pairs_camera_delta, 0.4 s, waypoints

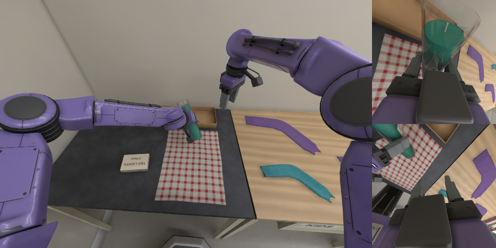R 171 -89 580, 0 70 72, 71 -51 49, 53. L 23 -14 682, 32 4 95, 91 -30 -30, 59. Base. Head 4 46. Camera 616, 0 -69 -72

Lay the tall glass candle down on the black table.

R: position x=+4 y=+45 z=+67 rotation rx=-0.1 ry=-13.9 rz=-14.3 grip=-12 | L: position x=+1 y=+25 z=-9 rotation rx=-13.7 ry=-4.9 rz=-13.6 grip=-10 | base forward=+1 left=+0 turn_left=+0.0 | head pan=+0.0 tilt=-0.3
